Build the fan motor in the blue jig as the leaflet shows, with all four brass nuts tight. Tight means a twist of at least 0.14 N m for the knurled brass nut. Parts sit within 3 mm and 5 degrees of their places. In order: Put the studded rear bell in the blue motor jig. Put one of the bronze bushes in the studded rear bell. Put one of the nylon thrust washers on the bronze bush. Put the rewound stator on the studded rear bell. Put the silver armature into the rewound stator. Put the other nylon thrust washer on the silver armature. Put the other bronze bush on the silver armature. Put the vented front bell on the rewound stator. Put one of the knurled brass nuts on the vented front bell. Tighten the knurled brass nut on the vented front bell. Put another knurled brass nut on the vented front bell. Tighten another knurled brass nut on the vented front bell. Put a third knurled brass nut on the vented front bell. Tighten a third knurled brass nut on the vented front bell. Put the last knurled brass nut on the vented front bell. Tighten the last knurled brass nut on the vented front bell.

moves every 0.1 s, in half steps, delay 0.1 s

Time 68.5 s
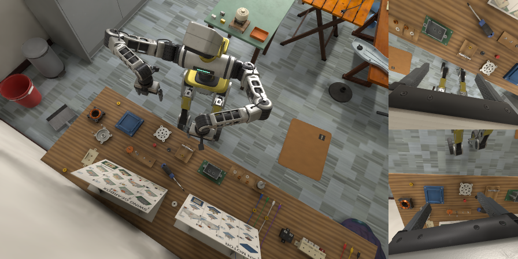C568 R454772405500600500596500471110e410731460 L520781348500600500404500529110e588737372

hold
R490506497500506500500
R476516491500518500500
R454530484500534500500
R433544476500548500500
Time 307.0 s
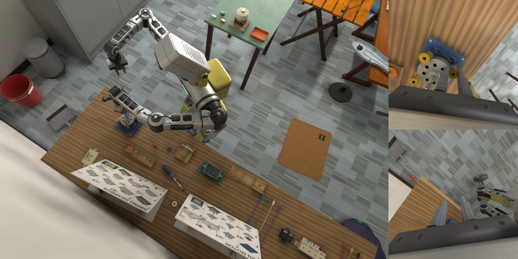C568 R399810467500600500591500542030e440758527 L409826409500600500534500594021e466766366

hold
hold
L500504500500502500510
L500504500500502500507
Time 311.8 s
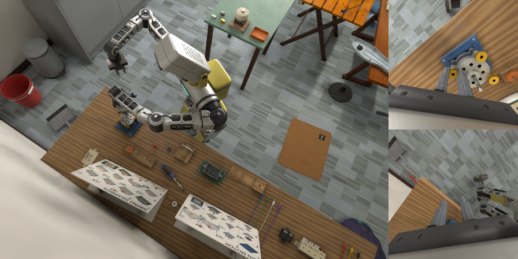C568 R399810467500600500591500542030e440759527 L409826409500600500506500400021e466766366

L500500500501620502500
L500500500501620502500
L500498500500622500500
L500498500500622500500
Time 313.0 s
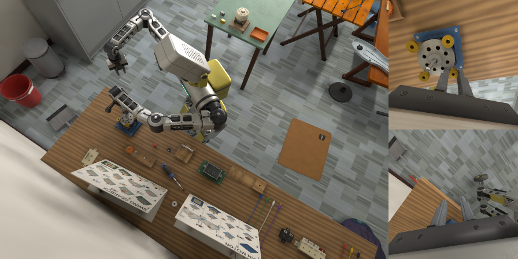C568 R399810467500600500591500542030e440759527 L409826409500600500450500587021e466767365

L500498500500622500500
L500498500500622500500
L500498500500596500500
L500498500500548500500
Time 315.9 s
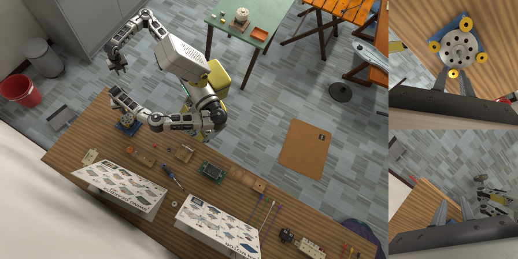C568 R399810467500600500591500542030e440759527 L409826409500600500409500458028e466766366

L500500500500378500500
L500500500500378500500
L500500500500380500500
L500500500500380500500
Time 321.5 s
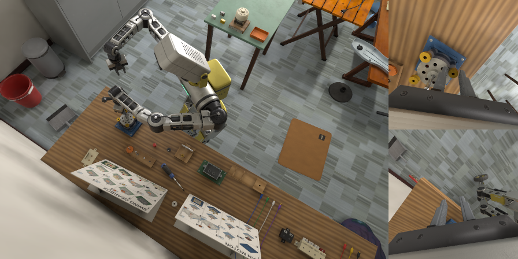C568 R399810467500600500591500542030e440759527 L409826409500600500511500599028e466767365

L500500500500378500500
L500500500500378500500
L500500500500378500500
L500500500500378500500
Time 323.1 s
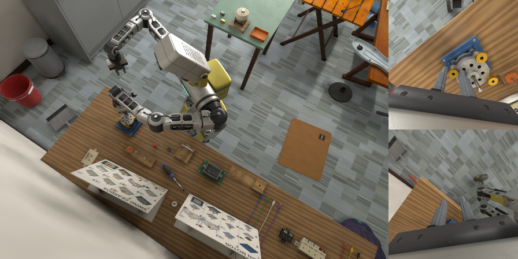C568 R399810467500600500591500542030e440759527 L409826409500600500531500405028e466765365

L500500500499378498500
L500500500499378498500
L500500500500378500500
L500500500500378500500e501504496
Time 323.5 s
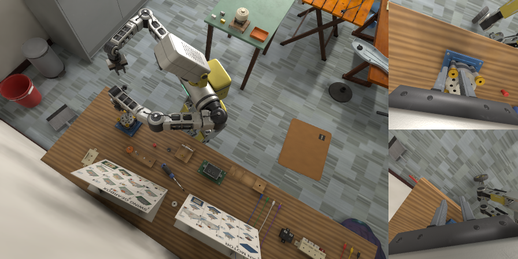C568 R399810467500600500591500542030e440759527 L409826409500600500597500476028e466764366

L499500498500380500500
L499502498500380500500
L500502500500404500472
L500500500499452498500
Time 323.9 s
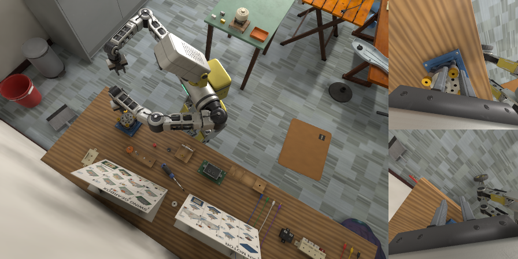C568 R399810467500600500591500542030e440758527 L409826409500600500587500549024e466765365

hold
hold
L500500500500526500500
L500500500500574500500
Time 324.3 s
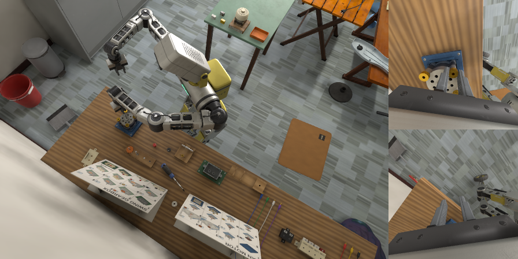C568 R399810467500600500591500542030e440759527 L409826409500600500585500553021e466765366

L500500500500610500500
L500500500500620500500
L500500500500620500500
L500500500500622500500
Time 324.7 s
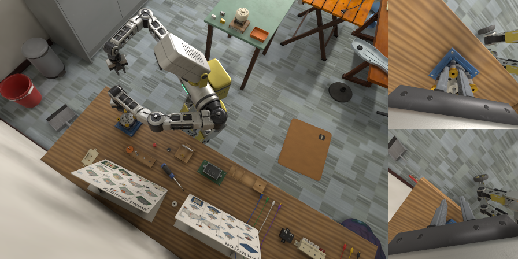C568 R399810467500600500591500542030e440759527 L409826409500600500599500484021e466765366

L500500500500622500500
L500498500500622500500
L500498500500622500500
L500498500500622500500
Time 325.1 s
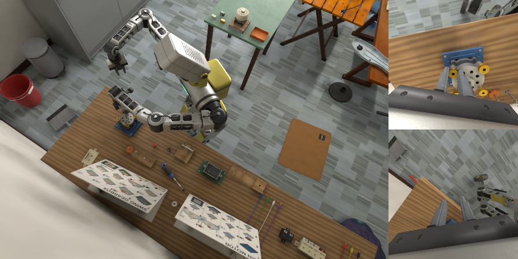C568 R399810467500600500591500542030e440759527 L409826409500600500549500413021e466765366

L500498500500622500500
L500498500500620500500
L500498500500620500500
L500498500500622500500
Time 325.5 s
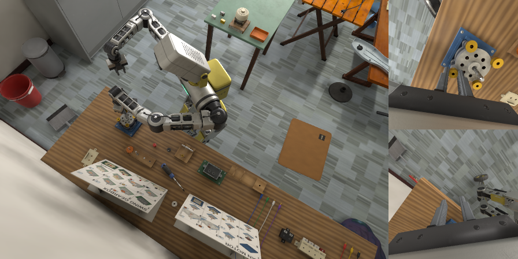C568 R399810467500600500591500542030e440759527 L409826409500600500453500412021e466766365

L500498500500622500500
L500498500500622500500
L500498500500622500500
L500498500500622500500
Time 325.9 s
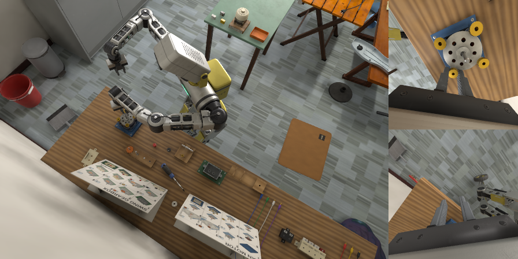C568 R399810467500600500591500542030e440758527 L409826409500600500402500482021e466766365

L500498500500622500500
L500498500500622500500
L500498500500620500500
L500498500500620500500
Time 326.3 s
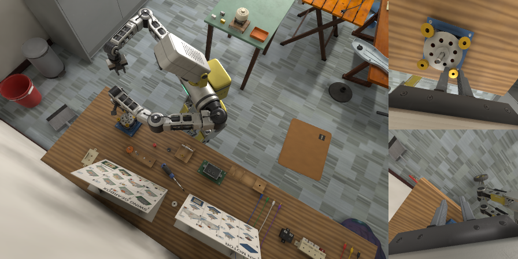C568 R399810467500600500591500542030e440758527 L409826409500600500424500565021e466766365

L500498500500622500500
L500498500500622500500
L500498500500622500500
L500498500500622500500
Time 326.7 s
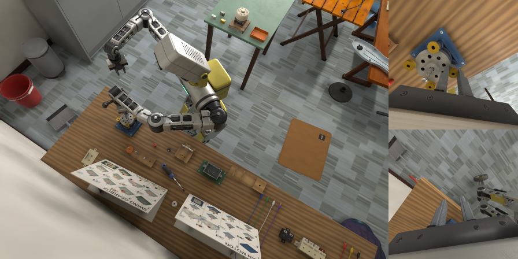C568 R399810467500600500591500542030e440759527 L409826409500600500492500600021e466767365

L500498500500596500500
L500498500500548500500
hold
hold
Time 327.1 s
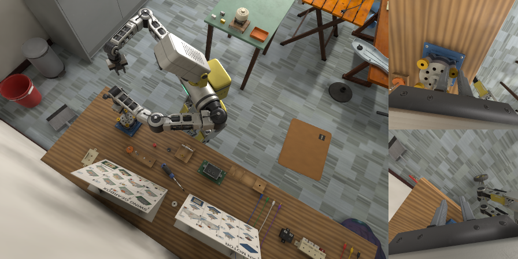C568 R399810467500600500591500542030e440759527 L409826409500600500545500589021e466767365

L500498500500500500510
L500498500500500500507
L503498501500492500500
L503500501500450500500
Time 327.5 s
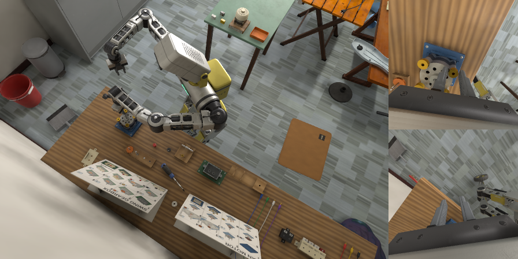C568 R399810467500600500591500542030e440758527 L409826409500600500545500589028e466767365

L500500500500404500500
L499502498500382500500
L500500500500380500500
L500500500500380500500
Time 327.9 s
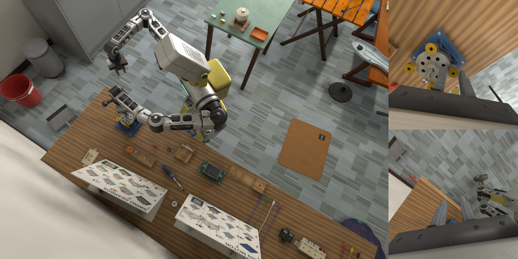C568 R399810467500600500591500542030e440759527 L409826409500600500468500595028e466766365

L500500500500378500500
L500500500500378500500
L500500500500378500500
L500500500500378500500
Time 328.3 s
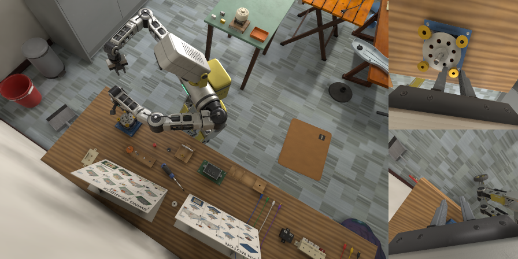C568 R399810467500600500591500542030e440759527 L409826409500600500410500545028e466766365

L500500500500378500500
L500500500500380500500
L500500500500380500500
L500500500500378500500
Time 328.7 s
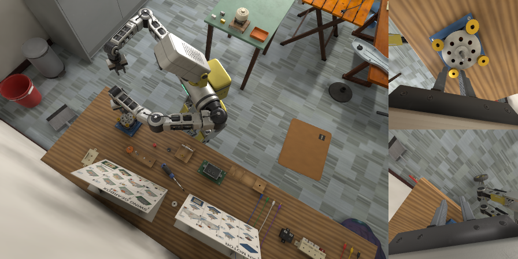C568 R399810467500600500591500542030e440759527 L409826409500600500414500448028e466766365

L500500500500378500500
L500500500500378500500
L500500500500378500500
L500500500500380500500
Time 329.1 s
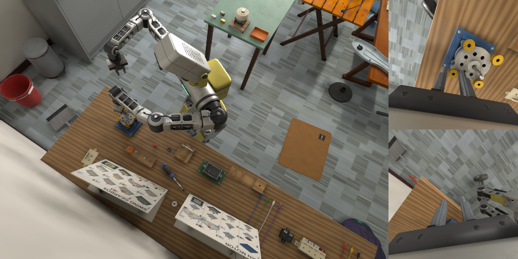C568 R399810467500600500591500542030e440759527 L409826409500600500476500403028e466765365

L500500500500380500500
L500500500500378500500
L500500500500378500500
L500500500500378500500
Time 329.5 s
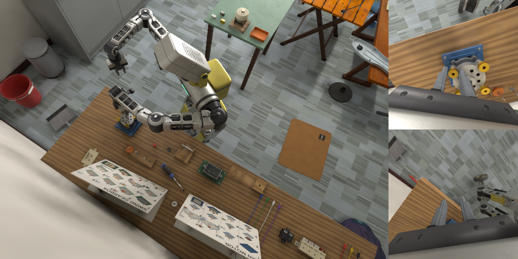C568 R399810467500600500591500542030e440759527 L409826409500600500569500428028e466765365

L500500500499378498500e499504503
L500500500499380498500
L500502500500388500472
L500500500500428500500
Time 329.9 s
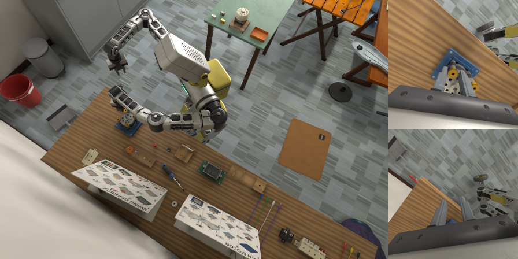C568 R399810467500600500591500542030e440759527 L409826409500600500600500496028e466765366

L500500500500472500500
hold
L502500499500508500500
L502500499500550500500
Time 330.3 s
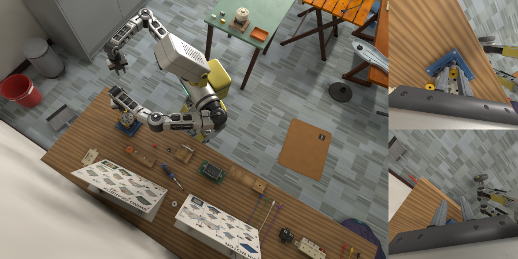C568 R399810467500600500591500542030e440759527 L409826409500600500598500518021e466765366

L502500499500596500500
L500500500500618500500
L500500500500622500500
L500500500500622500500
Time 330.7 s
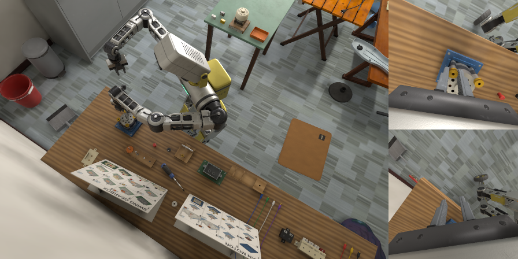C568 R399810467500600500591500542030e440759527 L409826409500600500582500442021e466765365

L500500500500622500500
L500500500500622500500
L500498500500620500500
L500498500500620500500
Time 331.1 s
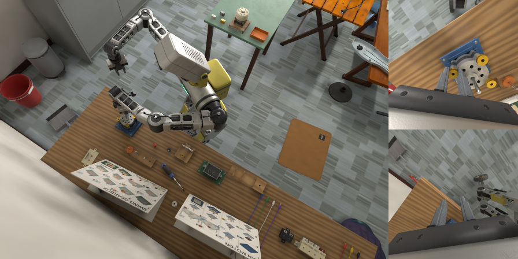C568 R399810467500600500591500542030e440759527 L409826409500600500506500400021e466766365

L500498500500622500500
L500498500500622500500
L500498500500622500500
L501498502500622500500
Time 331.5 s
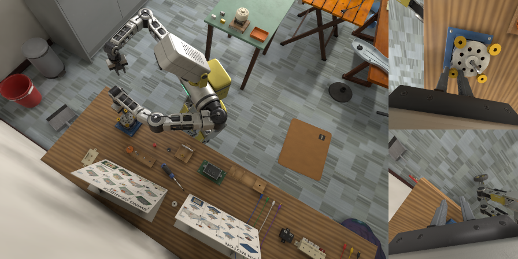C568 R399810467500600500591500542030e440759527 L409826409500600500434500425021e466766365

L501498502500622500500
L501498502500622500500
L501498502502624499500
L500500500502624499500
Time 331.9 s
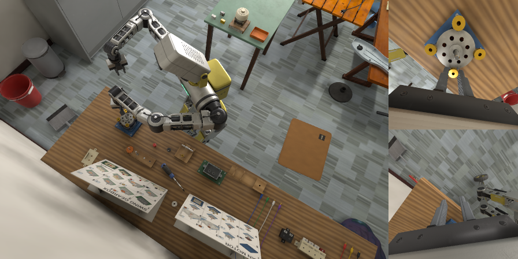C568 R399810467500600500591500542030e440759527 L409826409500600500400500503022e466766365

L500500500500622500500
L499500498498622501500
L500500500500622500500
L500500500500622500500
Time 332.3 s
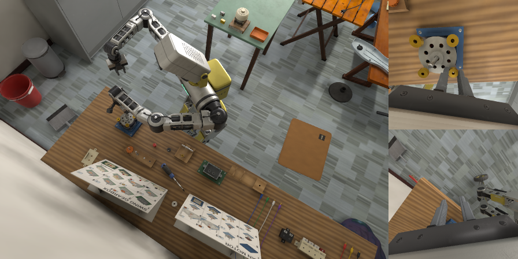C568 R399810467500600500591500542030e440759527 L409826409500600500449500586022e466766365

L500500500500624500500
L500500500500622500500
L500500500500614500500
L501500502500574500500
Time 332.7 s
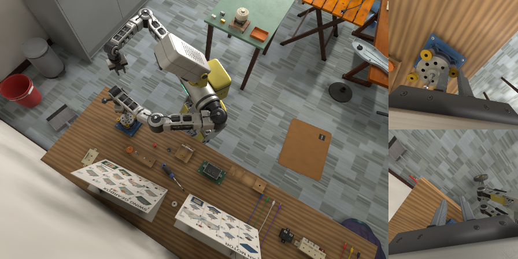C568 R399810467500600500591500542030e440759527 L409826409500600500524500597021e466767365

hold
hold
hold
L500500500500502500510
L500500500500502500509
